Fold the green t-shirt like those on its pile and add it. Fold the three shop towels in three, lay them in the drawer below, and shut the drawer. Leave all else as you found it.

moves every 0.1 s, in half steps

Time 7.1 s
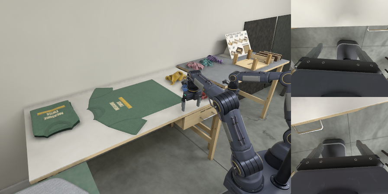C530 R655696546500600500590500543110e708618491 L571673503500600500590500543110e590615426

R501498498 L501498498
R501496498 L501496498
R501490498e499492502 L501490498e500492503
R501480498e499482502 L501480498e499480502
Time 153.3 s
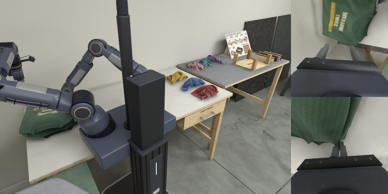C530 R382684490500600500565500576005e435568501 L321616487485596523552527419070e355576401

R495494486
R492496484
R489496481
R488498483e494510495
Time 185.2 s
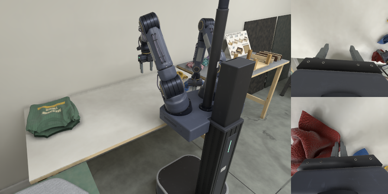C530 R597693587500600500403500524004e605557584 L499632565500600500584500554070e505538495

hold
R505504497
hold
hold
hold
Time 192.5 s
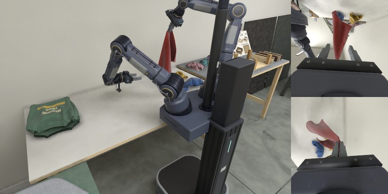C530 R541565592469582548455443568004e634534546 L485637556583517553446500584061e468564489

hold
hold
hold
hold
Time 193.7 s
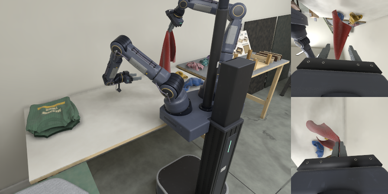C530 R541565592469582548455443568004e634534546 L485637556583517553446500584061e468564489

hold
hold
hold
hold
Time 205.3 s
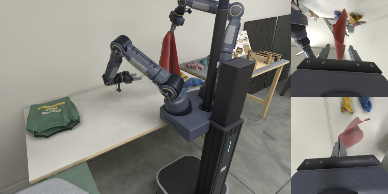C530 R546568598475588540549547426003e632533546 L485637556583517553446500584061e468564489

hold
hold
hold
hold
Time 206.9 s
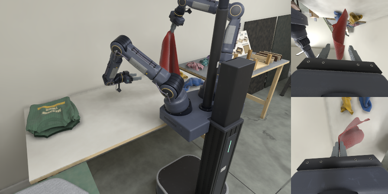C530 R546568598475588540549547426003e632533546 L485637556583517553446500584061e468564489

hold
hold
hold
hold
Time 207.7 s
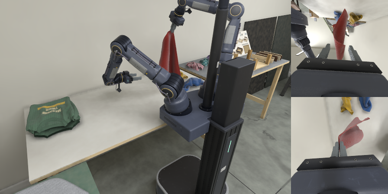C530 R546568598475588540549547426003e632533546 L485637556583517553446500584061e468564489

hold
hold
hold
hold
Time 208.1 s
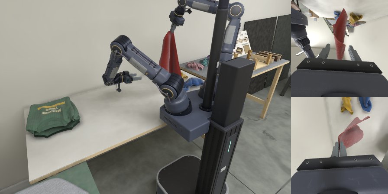C530 R546568598475588540549547426003e632533546 L485637556583517553446500584061e468564489

hold
hold
R501498498499484502500 L510492503500502500500
R501498498499468502500 L519488508501506498500
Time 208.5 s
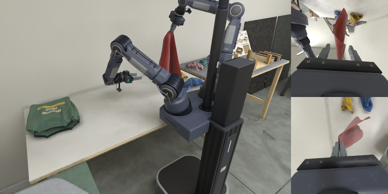C530 R546568598472588537554547430003e633533546 L486636556584517552447500585061e468564489

R504498498499462502500 L524486508501508498500
R502500497500462500500 L522486507501510498500
R501500496500462500500 L521486509501510498500
R501498496500460500500 L521488509500508497500
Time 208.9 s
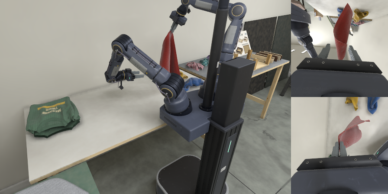C530 R546568597462588527572547449003e635534545 L491633558587516546453500588061e469563491

R501498496500460500500 L522488507501508498500
R501498496500460500500 L522486507501510498500
R502498494500460500500 L521486509501510498500
R502500494500460500500 L521486509500508500500
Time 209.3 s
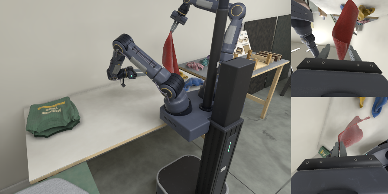C530 R546568597456588515584547472003e636534545 L495631561591514540460500591061e470563494

R501500496500462500500 L521486506500508500500
R502498494500460500500 L521486506501508498500
R502498494500460500500 L521488509500508497500
R501498493500460500500 L521488509500510497500
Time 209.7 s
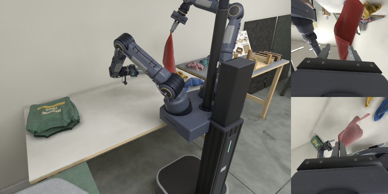C530 R546568596453589501588547498003e634534548 L499628563593513534465501594061e471563496

R502500494500460500500 L522486507501510498500
R502498494502460501500 L521486506501508498500
R502498494500460500500 L522486507501508498500
R501498493500460500500 L521486509501508498500
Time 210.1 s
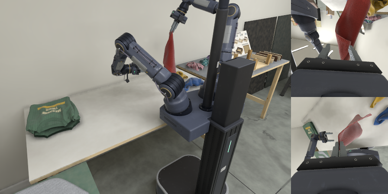C530 R546568595455588487585547524003e631535552 L504625565595512528472500596061e472563498

R500500497500462500500 L519486508501508498500
R502498497500462500500 L521486506501510498500
R502498497500462500500 L519488508501510498500
R501498496500460500500 L519488508501508498500
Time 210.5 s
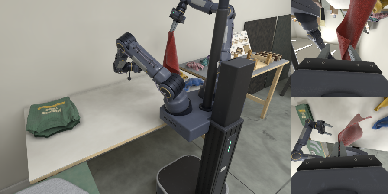C530 R546568595461588475575547547003e626537558 L507623567597510521479500598061e474563501

R501500496500460500500 L521488506501508498500
R501498496500460500500 L522486507501508498500
R502498497500460500500 L521486509500508497500
R501500498500464500500 L518486506500508497500
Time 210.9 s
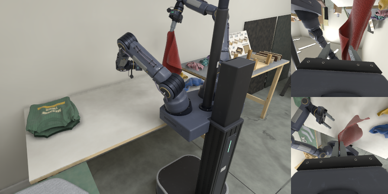C530 R546568594470588464558547567003e620540565 L512620569598509515485500599061e475564504

R501500498500478500500 L512492501500506500500
hold
L502498497
L501498498
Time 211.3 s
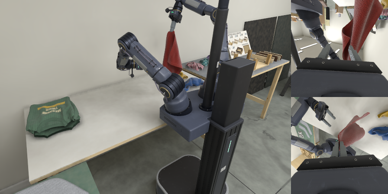C530 R546568594472588462554547570003e618541567 L513619569599509513487500599061e475564504

hold
hold
hold
hold
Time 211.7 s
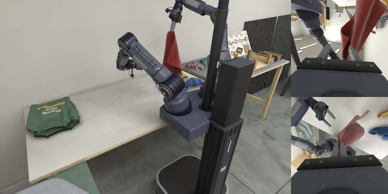C530 R546568595472588462554547570003e618541567 L513619569599509513486500599061e475564505

hold
hold
hold
hold
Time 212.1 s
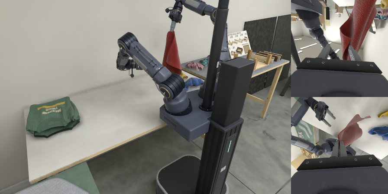C530 R546568595472588462554547570003e618541567 L513619569599509513486500599061e475564505

hold
hold
hold
hold
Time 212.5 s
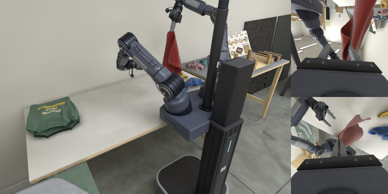C530 R546568595472588463554547570003e618541567 L513619569599509513486500599061e475564505

hold
hold
hold
hold
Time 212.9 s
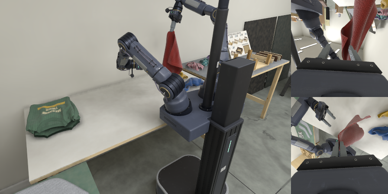C530 R546568595472588463554547570003e618541567 L513619569599509513486500599061e475564505

hold
hold
hold
hold
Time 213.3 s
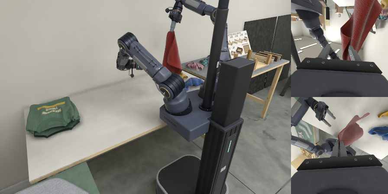C530 R546568595472588463554547570003e618541567 L513619569599509513486500599061e475564505

hold
hold
hold
hold
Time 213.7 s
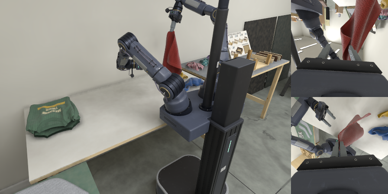C530 R546568595472588463554547570003e618541567 L513619569599509513486500599061e475564505

hold
hold
hold
hold
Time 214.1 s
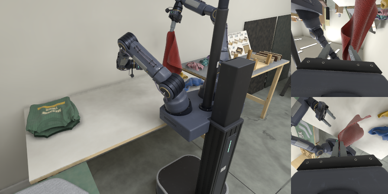C530 R546568595472588463554547570003e618541567 L513619569599509513486500599061e475564505

hold
hold
hold
hold
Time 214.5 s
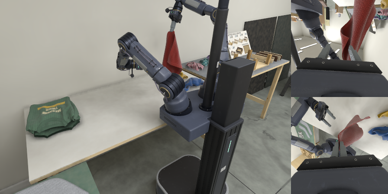C530 R546568595472588463554547570003e618541567 L513619569599509513486500599061e475564505

hold
hold
hold
hold
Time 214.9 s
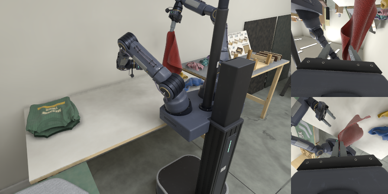C530 R546568595472588463554547570003e618541567 L513619569599509513486500599061e475564505

hold
hold
hold
hold
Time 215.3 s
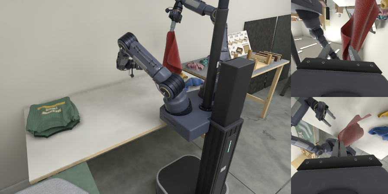C530 R546568595472588463554547570003e618541567 L513619569599509513486500599061e475564505

hold
hold
hold
hold
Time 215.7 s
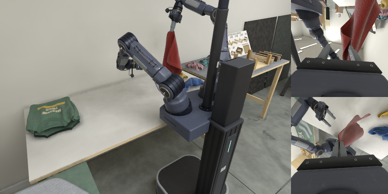C530 R546568595472588462554547570003e618541567 L513619569599509513486500599061e475564505

hold
hold
hold
hold
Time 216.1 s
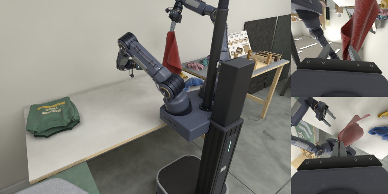C530 R546568595472588462554547570003e618541567 L513619569599509513486500599061e475564505

hold
hold
hold
hold
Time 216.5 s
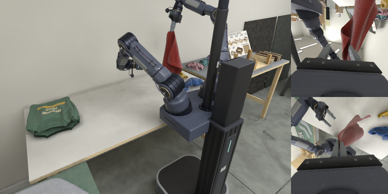C530 R546568595472588463554547570003e618541567 L513619569599509513486500599061e475564505

hold
hold
hold
hold
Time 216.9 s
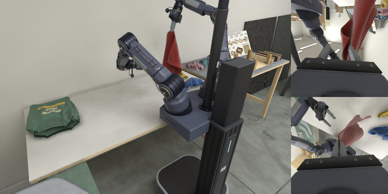C530 R546568595472588463554547570003e618541567 L513619569599509513486500599061e475564505

hold
hold
hold
hold
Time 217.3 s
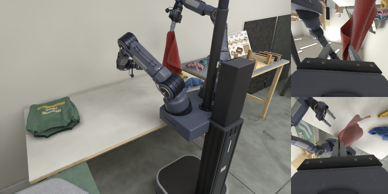C530 R546568595472588463554547570003e618541567 L513619569599509513486500599061e475564505

hold
hold
hold
hold
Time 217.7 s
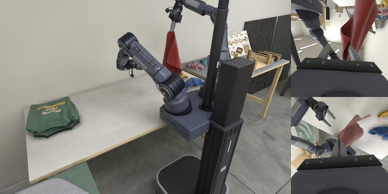C530 R546568595472588463554547570003e618541567 L513619569599509513486500599061e475564505

hold
hold
hold
hold
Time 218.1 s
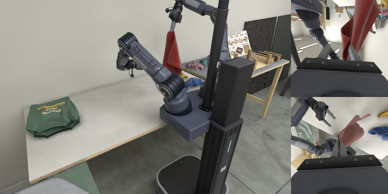C530 R546568595472588462554547570003e618541567 L513619569599509513486500599061e475564505

hold
R502498497502498501500
R505498494502496501500 L506500499500502500500
R509498489500496500500 L512500501500506500497
R512500484500494500500 L515500504500508500500
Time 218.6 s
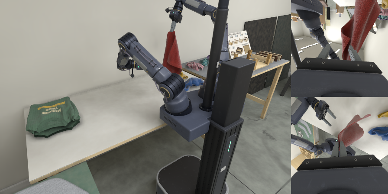C530 R546568594473589462552547571003e618541566 L513620570599509512488500599061e475564506

R514500483500492500500 L515500504500508500500
R515500481500492500500 L515498504500510500500
R516500480500492500500 L518500504500512500500
R517500478500490500500 L521500506502512501500
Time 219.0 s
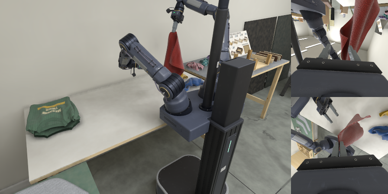C530 R549568590475589461549547574003e621540564 L517620571600509504496500600058e476566509

R518498476500490500500 L521500506502512501496
R518500476500490500500 L519500505500512500500
R518500476500490500500 L521500506501512498500
R518500476499490502500 L521502506501512498500
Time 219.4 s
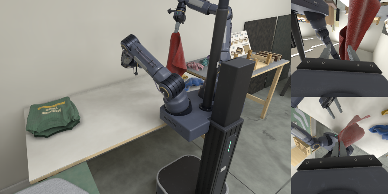C530 R553569585478589459543546577003e624538561 L521620573599509495505500600054e478569514

R518500476499490502500 L519502505500512500500
R517500478500490500500 L519500505500512500500
R517500478501490498500 L519500505500512500497
R516500480500492500500 L516500505500510500500
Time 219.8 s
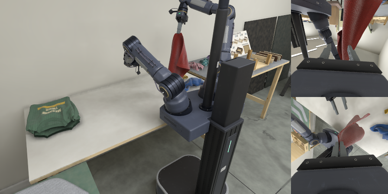C530 R557569581481588457538547580003e627537559 L525621574599509486515500599054e480572519

R514498483502492501500 L515500504500510500496
R511498486502492501500 L512500501500508500500
R510500487500494500500 L510500500500506500500
hold
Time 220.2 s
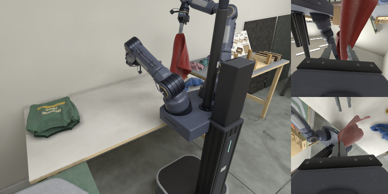C530 R559569578483588457533547582003e629537557 L527621576597509479521500598050e482574522

L503498500
R500498497
hold
hold
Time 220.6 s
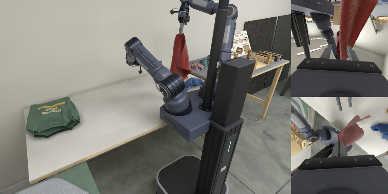C530 R559569578483588457533547582003e629537557 L528621576597509479521500598050e482574522

hold
hold
hold
R501498496 L500498497
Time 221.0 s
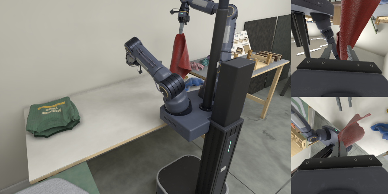C530 R559569578483588457533547582003e629537557 L528621576597509479521500598050e482574522

hold
hold
L500500497
hold
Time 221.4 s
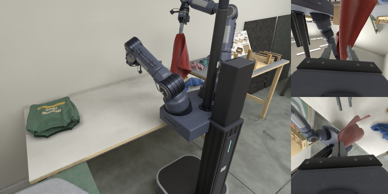C530 R559569578483588457533547582003e629537556 L527621576597509479521500598050e482574522

hold
hold
hold
hold
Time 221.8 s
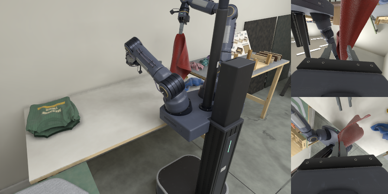C530 R559569578483588457533547582003e629537556 L527621576597509479521500598050e482574522

hold
hold
hold
hold
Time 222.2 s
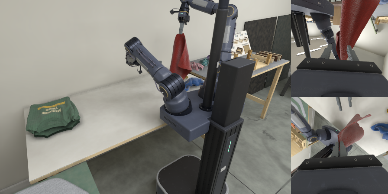C530 R559569578483588457533547582003e629537556 L527621576597509479521500598050e482574522

hold
hold
hold
hold
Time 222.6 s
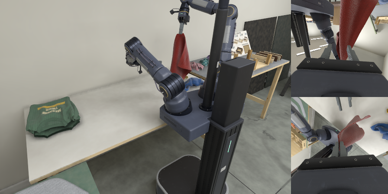C530 R559569578483588457533547582003e629537556 L527621576597509479521500598050e482574522

hold
hold
hold
hold
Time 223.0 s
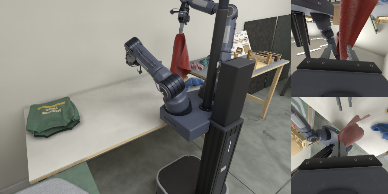C530 R559569578483588457533547582003e629537556 L527621576597509479521500598050e482574522

hold
hold
hold
hold
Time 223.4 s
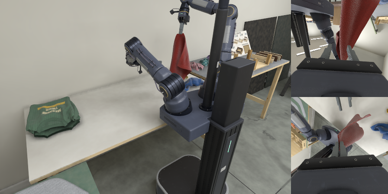C530 R559569578483588457533547582003e629537556 L527621576597509479521500598050e482574522

hold
hold
hold
hold
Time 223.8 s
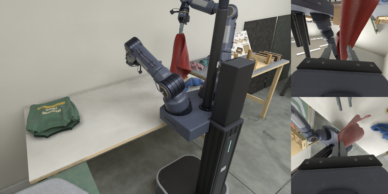C530 R559569578483588457533547582003e629537556 L527621576597509479521500598050e482574522

hold
hold
hold
hold
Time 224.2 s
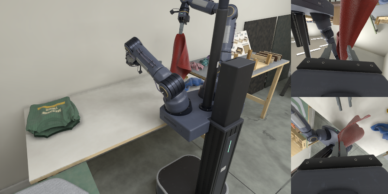C530 R559569578483588457533547582003e629537556 L527621576597509479521500598050e482574522

hold
hold
hold
hold
